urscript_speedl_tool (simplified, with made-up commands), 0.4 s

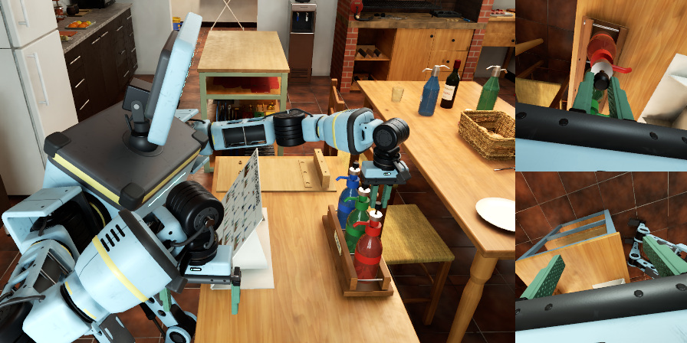R -91 582 522, 0 100 -1, -100 0 3, 110. L 344 646 944, 1 100 -1, -100 1 -3, 21. Base. Camera 941, 1 50 86, 100 -2 0

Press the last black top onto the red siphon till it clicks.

right: speedl(in_tool([0.000, 0.000, 0.000, 0.00, 0.00, 0.00]), a=5)
right: rq_move(0)
left: speedl(in_tool([0.000, 0.002, 0.021, 0.00, 0.00, 0.00]), a=5)
left: rq_move(255)
set_base([0.000, 0.000, 0.000])
